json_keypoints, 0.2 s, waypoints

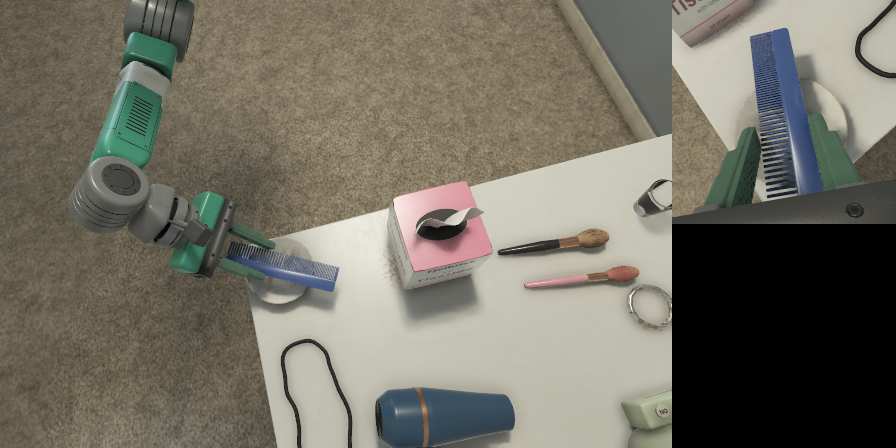R 567 -120 66, 34 63 -70, 88 -48 0, 39. Camera 767 -21 684, -34 4 -94, 25 97 -5
{"arm": {"points": [525.7, -196.0, 150.0, 541.0, -106.4, 66.2, 592.8, -134.4, 66.4]}}

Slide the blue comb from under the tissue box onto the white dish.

{"arm": {"points": [520.3, -202.7, 146.4, 540.4, -113.4, 64.2, 587.3, -140.3, 64.2]}}
